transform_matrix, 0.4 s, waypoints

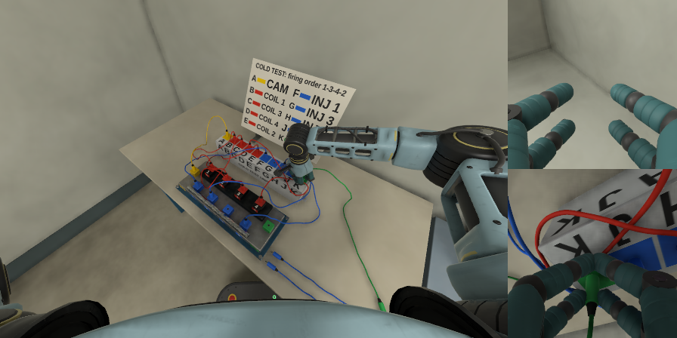R 491 -191 944, 10 -26 -96, 92 38 -1, 0, tips 19 -3 129, 19 6 130, -19 11 130, -19 -12 130. L 499 410 1521, 65 -14 75, 61 -49 -62, 30, tips 19 23 131, 19 -24 131, -19 -24 131, -19 23 131. Base. Head -2 52. Camera 131 -2 1470, 61 -2 -79, -4 -100 0
right matrix: -0.368 0.924 0.101 0.491 0.887 0.381 -0.261 -0.191 -0.280 -0.007 -0.960 0.944; gripper: 0.000; thumb: 0.019 -0.003 0.129; index: 0.019 0.006 0.130; middle: -0.019 0.011 0.130; ring: -0.019 -0.012 0.130
left matrix: -0.451 0.612 0.650 0.499 -0.861 -0.490 -0.136 0.410 0.235 -0.621 0.748 1.521; gripper: 0.030; thumb: 0.019 0.023 0.131; index: 0.019 -0.024 0.131; middle: -0.019 -0.024 0.131; ring: -0.019 0.023 0.131
base: 0.000 0.000 0.000
head: -0.036 0.909

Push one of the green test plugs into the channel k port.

right matrix: -0.367 0.925 0.101 0.490 0.885 0.380 -0.267 -0.191 -0.285 -0.009 -0.958 0.947; gripper: 0.029; thumb: 0.019 -0.023 0.131; index: 0.019 0.023 0.132; middle: -0.019 0.025 0.131; ring: -0.019 -0.024 0.131
left matrix: -0.451 0.612 0.649 0.497 -0.861 -0.490 -0.136 0.410 0.235 -0.621 0.748 1.521; gripper: 0.031; middle: -0.019 -0.023 0.131
head: -0.034 0.909
